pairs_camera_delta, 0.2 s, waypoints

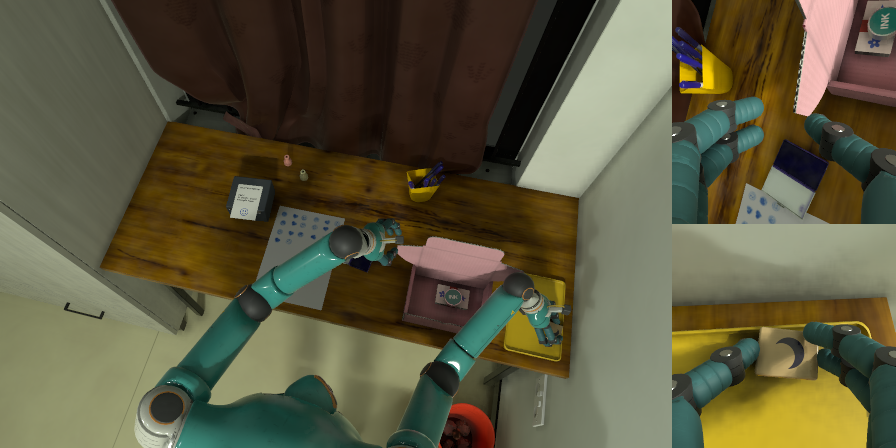R 590 284 1369, 62 56 55, -29 82 -50, 36, tips 0 -26 145, 12 22 145, -12 31 147. L 146 44 1292, 53 2 85, 1 100 -3, 29, tips 0 24 145, 12 -23 146, -12 -23 146. Base. Camera 2242, -4 -43 -90

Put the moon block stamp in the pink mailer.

R: position x=+0 y=+0 z=+0 grip=-16 thumb thumb_x=+0 thumb_y=+9 thumb_z=-2 index index_x=+0 index_y=-3 index_z=+0 middle middle_x=+0 middle_y=-12 middle_z=-2 | L: position x=+0 y=+0 z=+0 grip=+1 thumb thumb_x=+0 thumb_y=+1 thumb_z=+0 index index_x=+0 index_y=+0 index_z=+0 middle middle_x=+0 middle_y=+0 middle_z=+0 | base forward=+0 left=+0 turn_left=+0.0
